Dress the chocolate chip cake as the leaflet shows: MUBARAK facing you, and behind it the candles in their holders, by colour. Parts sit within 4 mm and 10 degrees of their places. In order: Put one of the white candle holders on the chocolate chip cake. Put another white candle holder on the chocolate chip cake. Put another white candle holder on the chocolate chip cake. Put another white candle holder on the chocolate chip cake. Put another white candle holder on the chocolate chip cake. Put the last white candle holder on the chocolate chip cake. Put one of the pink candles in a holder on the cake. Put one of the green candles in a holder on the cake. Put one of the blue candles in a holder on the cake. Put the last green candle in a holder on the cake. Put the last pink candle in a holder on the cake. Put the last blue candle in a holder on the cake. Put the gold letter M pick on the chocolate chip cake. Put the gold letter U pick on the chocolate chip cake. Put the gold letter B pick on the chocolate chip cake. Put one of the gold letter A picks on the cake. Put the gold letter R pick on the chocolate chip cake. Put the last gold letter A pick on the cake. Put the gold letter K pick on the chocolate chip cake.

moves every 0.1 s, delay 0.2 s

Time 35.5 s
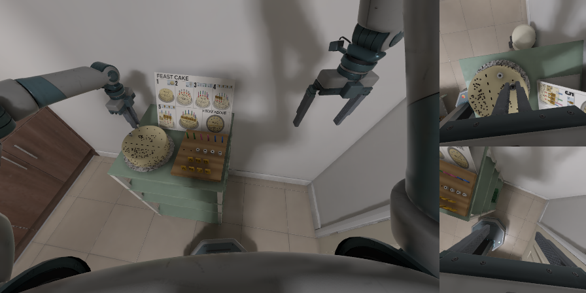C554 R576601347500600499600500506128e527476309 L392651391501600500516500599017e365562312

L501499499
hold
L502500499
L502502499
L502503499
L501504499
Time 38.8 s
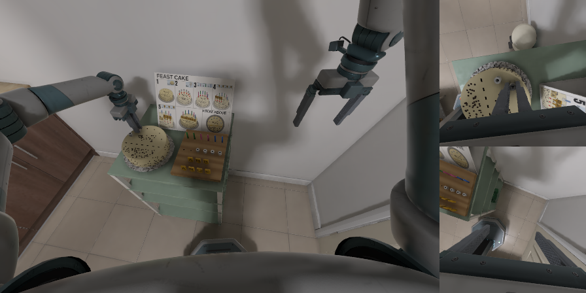C554 R576601347500600499600500506128e527476309 L391659391500600500516500599017e366567313

hold
L502493499
L502486498
L511479496
L523476492
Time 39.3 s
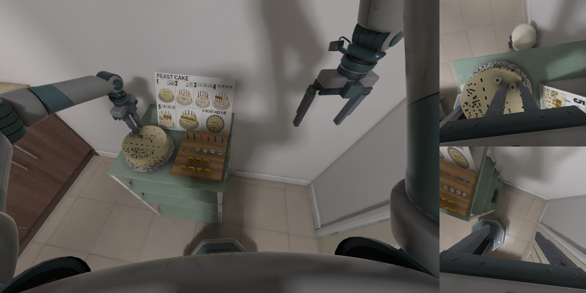C554 R576601347500600499600500506128e527476309 L391659391500600500516500599034e366567313

L540479487
L554484483e508491508
L564490480
L568494479
L570498478
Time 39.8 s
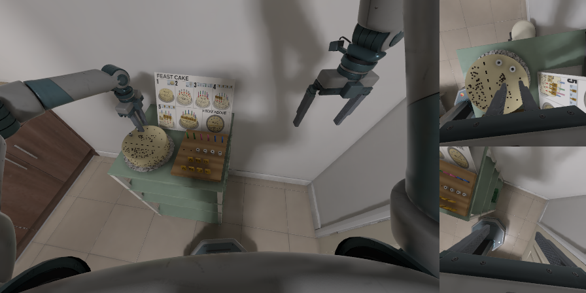C554 R577601347500600499600500506128e527476309 L405651387500600501516499599034e366563313

L569501479
L569504478e529504521
L569505479
L569507479
L569509479
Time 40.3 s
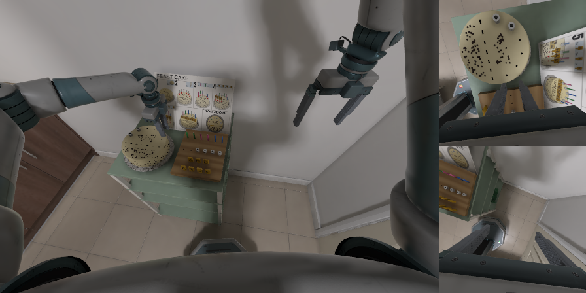C554 R576601347500600499600500506128e526476309 L433651379500600500516500599034e373563319

L566513479
L563515480e540513519
L551518483e536512516
L537518488e528512511
L521515493
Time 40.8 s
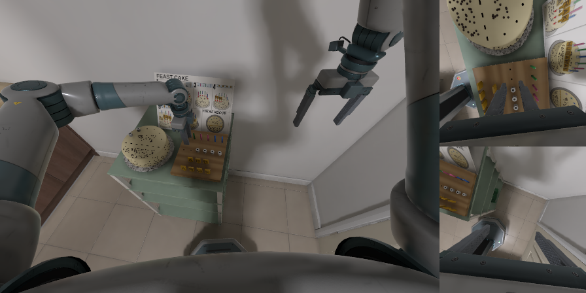C554 R576601347500600499600500506128e526476309 L460656371500600500516500599034e388567328

hold
L503503498
hold
hold
hold
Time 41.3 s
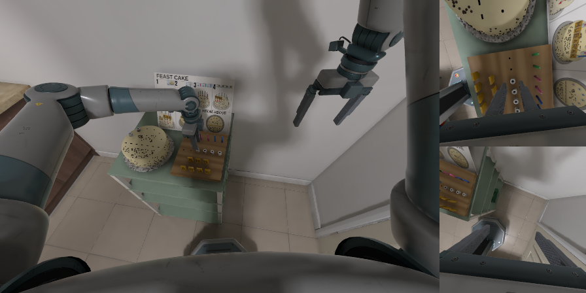C554 R576601347500600499600500506128e526476309 L468661369500600500516500599034e395570331

L500506499
L500514499
L500524499
L500528499
L500526499
L500520499
